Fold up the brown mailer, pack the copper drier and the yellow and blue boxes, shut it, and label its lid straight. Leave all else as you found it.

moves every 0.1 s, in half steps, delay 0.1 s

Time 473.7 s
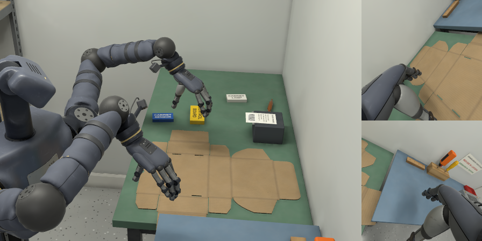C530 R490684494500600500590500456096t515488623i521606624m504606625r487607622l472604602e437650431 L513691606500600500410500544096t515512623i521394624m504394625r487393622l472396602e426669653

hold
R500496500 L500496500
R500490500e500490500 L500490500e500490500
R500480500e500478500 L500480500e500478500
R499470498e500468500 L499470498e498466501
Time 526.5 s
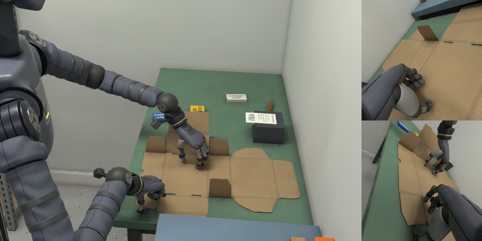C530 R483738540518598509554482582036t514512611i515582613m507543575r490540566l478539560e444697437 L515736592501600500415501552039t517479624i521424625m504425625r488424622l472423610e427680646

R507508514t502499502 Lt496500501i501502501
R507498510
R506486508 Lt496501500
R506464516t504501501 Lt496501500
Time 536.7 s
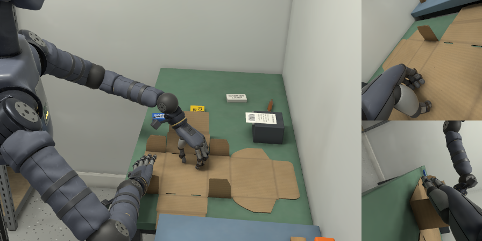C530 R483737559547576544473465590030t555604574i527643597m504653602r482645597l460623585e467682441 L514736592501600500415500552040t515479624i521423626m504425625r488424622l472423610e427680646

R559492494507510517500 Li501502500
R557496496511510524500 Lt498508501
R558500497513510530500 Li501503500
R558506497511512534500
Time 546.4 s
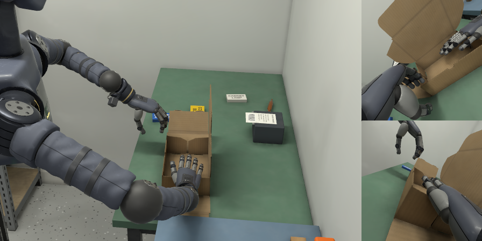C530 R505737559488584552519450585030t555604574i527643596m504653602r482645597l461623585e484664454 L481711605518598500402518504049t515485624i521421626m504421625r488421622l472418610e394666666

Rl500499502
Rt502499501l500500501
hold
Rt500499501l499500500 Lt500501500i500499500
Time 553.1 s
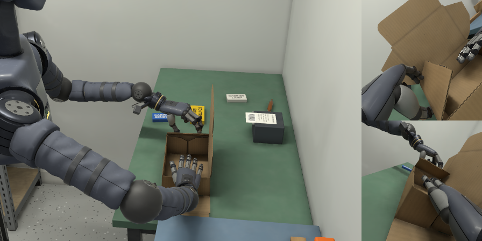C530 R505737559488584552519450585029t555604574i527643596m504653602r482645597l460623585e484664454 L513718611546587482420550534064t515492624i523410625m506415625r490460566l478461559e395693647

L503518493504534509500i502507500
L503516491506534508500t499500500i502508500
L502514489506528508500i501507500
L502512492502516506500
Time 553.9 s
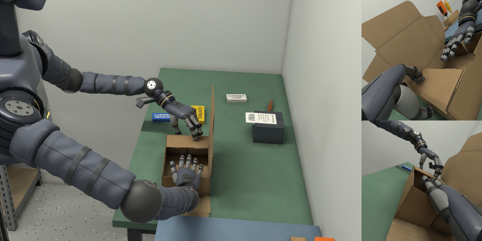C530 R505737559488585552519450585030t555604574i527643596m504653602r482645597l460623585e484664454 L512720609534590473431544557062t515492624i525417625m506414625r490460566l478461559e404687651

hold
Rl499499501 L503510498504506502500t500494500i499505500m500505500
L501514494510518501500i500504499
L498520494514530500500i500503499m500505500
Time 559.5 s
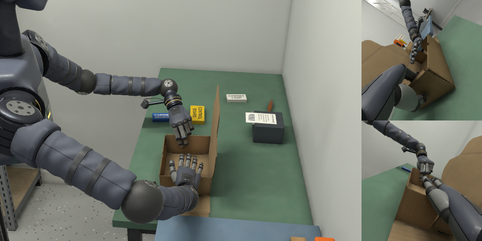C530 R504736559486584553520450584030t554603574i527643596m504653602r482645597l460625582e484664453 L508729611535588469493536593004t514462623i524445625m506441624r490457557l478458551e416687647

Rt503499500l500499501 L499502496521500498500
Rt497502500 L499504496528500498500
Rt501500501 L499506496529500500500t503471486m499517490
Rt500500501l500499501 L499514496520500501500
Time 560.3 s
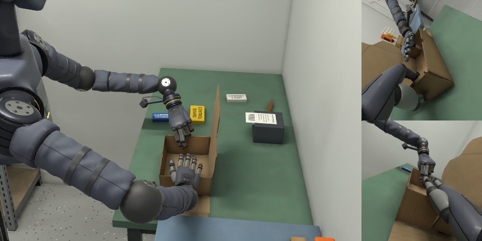C530 R504735559487584553520450584029t552605574i527643596m504653602r482645597l460623584e484664453 L509729611537592486493518598004t515460623i524443625m510441623r490457554l478458550e416685649

Rl501499502
Rt503499501l501500500
Rt500500501
Rt499500500l500501499
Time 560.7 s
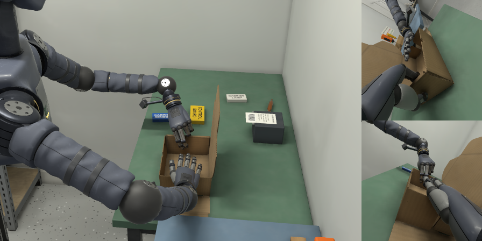C530 R503735559487584553520450584029t553605574i527643596m504653602r482645597l461622586e484664453 L509729611538591486493518598004t515460623i525443625m508440624r490457555l478458550e415685649

Rt498501500
hold
R504504499l499500500 L499536498
R513476498499502496500t498500500l499501499 L499528498506502506500
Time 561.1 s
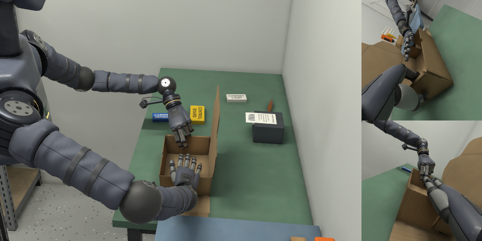C530 R503735559487584553520450584029t552605574i527643596m504653602r482645597l461623585e484664453 L509729611538592486493518598004t515460623i525443625m508440624r490457555l478458550e415685649

R522446497499502491500t499500500 L501520497508502504500
R522450507500502493500t503499500l500499500 L501510497508502504500
R511480519 L502502499508502504500
R504496528t504499500 L504500509
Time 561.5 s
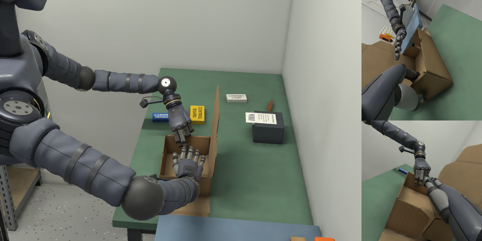C530 R507728559491585553519449584029t551605574i527643596m504653602r482645597l460624585e485659450 L509729611537592488494515599004t515460623i525443625m508440624r490457555l478458551e416684649

R503498529 L504500524
R502498528 L502500547503500501500
R500498529 L500500565
R501498531 L501500574
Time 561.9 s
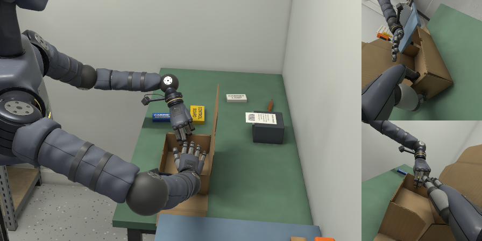C530 R507727565491584553519449584030t555604574i527643596m504653602r482645597l460622585e487659455 L509729616536593490495513599004t515460623i525443625m508440624r489457556l478458551e417683650

R501500531 L503500570
R502500528 L503500555
R502500525 L503500537
R502498525 L502500518
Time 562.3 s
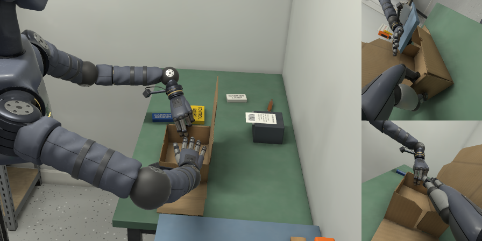C530 R508727571491584553519449584030t555604574i527643596m504653602r482645597l460622585e488660460 L510729630536593490494513599004t515460623i525443625m508440624r489457556l478458551e417680652

R500498529
R502498528
R501498526
R501500516
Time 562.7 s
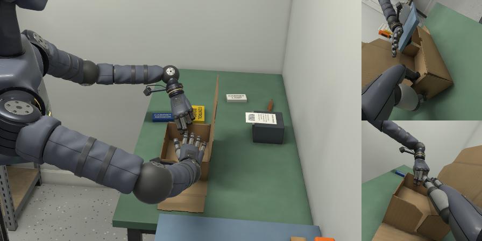C530 R508726577491584553519449584030t555604574i527643596m504653602r482645597l460622585e489660466 L510729632536593490494512599004t515460623i525443625m508440624r489457556l478458551e418680652

hold
hold
hold
hold
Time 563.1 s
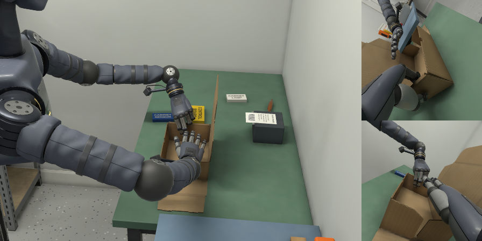C530 R508726579491584553519449584030t555604574i527643596m504653602r482645597l460622585e489660468 L510729632536593490494512599004t515460623i525443625m508440624r489457556l478458551e418680652

hold
R496498498 L497500499
L497498499
R498498497 L497498499
hold
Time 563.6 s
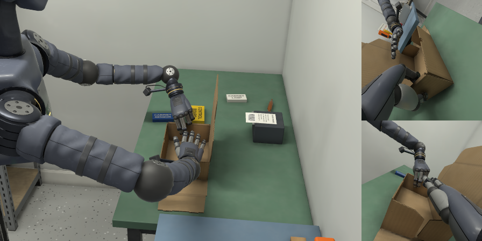C530 R507726579491584553519449584030t555604574i527643596m504653602r482645597l460622585e489660467 L510729632536593490494512599004t515460623i525443625m508440624r489457556l478458551e418680652

hold
hold
R496484469488506496500 L500496500503500501500t503481492i497510496m498509496
R491470436476514489500 L500492500506500501500t500497499i499502500m500502500
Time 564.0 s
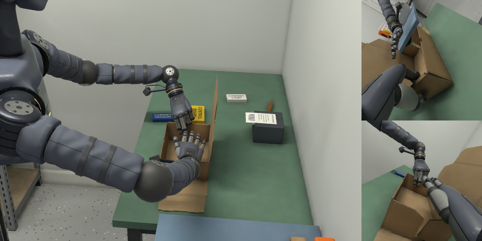C530 R507726578492585552519450585030t555604574i527643597m504653602r482645597l460622585e489660467 L510729632536593491494512599004t515460623i525443625m508440624r489457556l478458551e418680652

R490464420472516487500 L499488498507500500500t500501500i500499500m500499500
R487466420472516490500 L498480497509500499500t500502500i501497500m501497500
R489464423472516490500 L499446498511500498500t500502499i501496499m500496499e494472521
R489466426471516488500 L501416497510498501500t500507500i500493500m500494500r500501501l500501501
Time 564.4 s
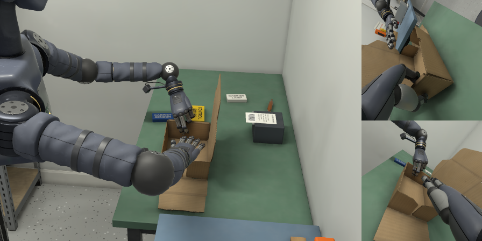C530 R506718561505594534526466590030t555604574i527643596m504653602r482645597l460622585e490645454 L509725632536593496494506600009t515463623i525440625m508438625r489457556l478458551e417679653

R491466425471516488500 L502432489506488508500t500517501i500486500m499486501r500500503
R491470429473514489500 L504470478499478517500t500517501i499487500m499488501r500501504l500501504
R494482456482508495500 L507490474496472519500t500512501i499491500m499493501r501503505l502502505
L509494474494470521500m499499500r500502506l501501506
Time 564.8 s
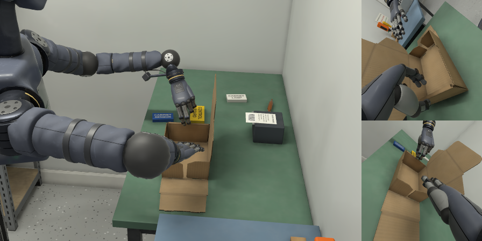C530 R504712545516598514534481592030t555604574i527643596m504653602r482645597l460622585e488629447 L510714629528596502483503599038t515478624i524427625m507425625r490458559l478460553e418673656

R500500500497500499500 L508494476494470521500r500500503
R501500502 L506492477494472521500r500499503l500500503
L506492477496472519500t501501500r500500502
L507494474496472519500
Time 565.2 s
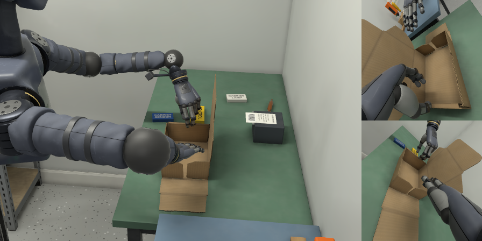C530 R504712544516598512535483592030t555604574i527643596m504653602r482645597l460622585e487627447 L511712624512599503462502592041t515481624i524425625m506425625r490459564l478461558e421673655

L505498475495470518500l501500501
L506502477497468514500r500501501
L503512476498466508500
L501520476499466503500
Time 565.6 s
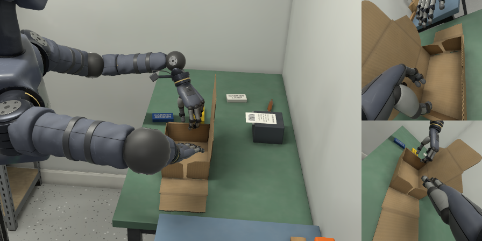C530 R504712544516598512535483592030t555604574i527643596m504653602r482645597l460622585e488626447 L512712619500600502441498581042t515482624i524425625m506425625r490460566l479461560e424673653

L501522476500464500500
L502522474499464498500
L503526476499466498500
L501538480500472500500
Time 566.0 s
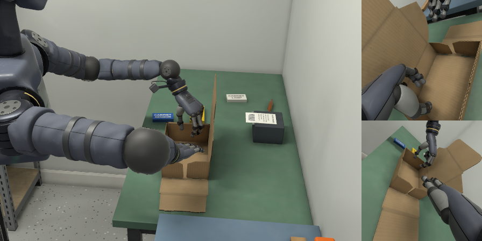C530 R504712544516598512535483592030t555604574i527643596m504653602r482645597l460622585e488626447 L512717614499600501422498563042t515482624i524425625m506425625r490460566l479461560e421676653

L499564488500482500500e492520491
L499584496
L500570500
L500542500
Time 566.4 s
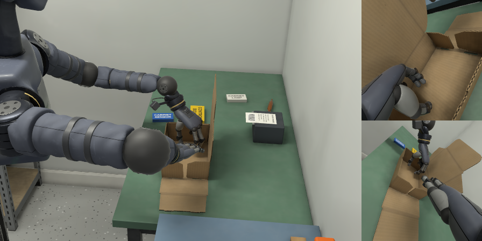C530 R504712544516598512535483592030t555604574i527643596m504653602r482645597l460622585e488627447 L512732611499600501416498554042t515482624i524425625m506425625r490460566l479461560e419681651

L500526500
L500524500
L498526501
L497534502
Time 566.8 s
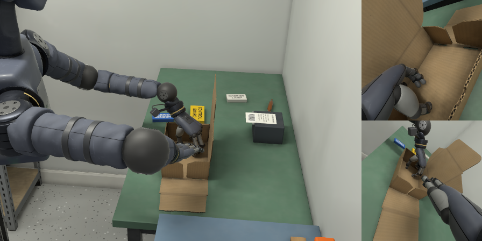C530 R504711544516598512535483592030t555604574i527643596m504653602r482645597l460622585e488626447 L513736611500600501416500554042t515482624i524427625m506426625r490460566l479461560e418683649

L497536502i500497501m500499501
Lt500499501m500498501
Lt500498501i500496501
Li500495501
Lm500497501
Lt499497500i500495501
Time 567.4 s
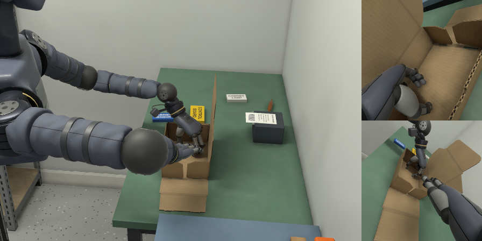C530 R504711544516598512535483592030t555604574i527643596m504653602r482645597l460622585e488627447 L513736611500600501416499554041t515483624i524427625m506426625r490460566l479461560e419683649

R508502504 Li500494501m500497501
R510504508
Li500493501
R508504504 Lm500496501
Li500493501
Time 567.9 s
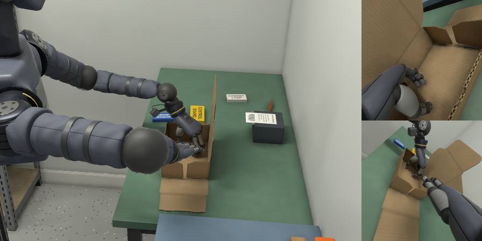C530 R504711544516598512535483592030t555604574i527643596m504653602r482645597l460622585e488627448 L513736611500600501416500554042t515482624i524427625m506425625r490460566l479461560e419683649

Li500492501
hold
Rt506496502i499498504m500497503 Lt500497501
Rt521476515i495488513m499472519r501486512l500497504
Rt520446534i492479519m499420517r503445523l503476517 Li500491502
Rt493419546i490471521m501398480r506406499l513434512 Li500492501
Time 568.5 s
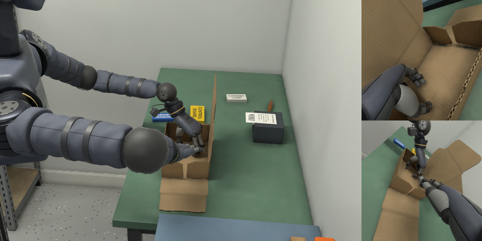C530 R504711544516598512535483592030t568593581i524637604m504638615r483637605l460621587e488627448 L513736611500600501416499554042t515481625i523425625m506424625r490460566l479461560e419683649

Rt448408537i493473516m503423456r507412460l518422479
Rt442433519m502467459r505449451l513443460 Lt499498500i501491501
Rt462464503i499491504m501494483l508481464 Lt499498499
Rt487484497m500498493l504499485 Lm500499500
